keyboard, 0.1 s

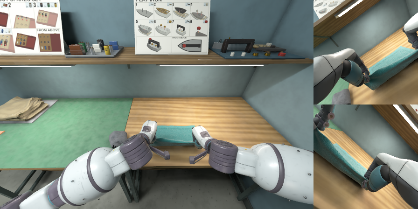R 216 552 392, 11 94 31, -9 -30 95, 2, tips 21 42 154, 25 66 155, 5 63 155. L -24 512 393, 4 94 34, -10 35 -93, 0, tips 21 -46 154, 29 -68 155, 5 -66 155. Base. Head 0 37. Camera 1403, 0 60 80, 100 0 0

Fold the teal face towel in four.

R> f5 s5 k1 x2 L> f7 s8 k1 x1
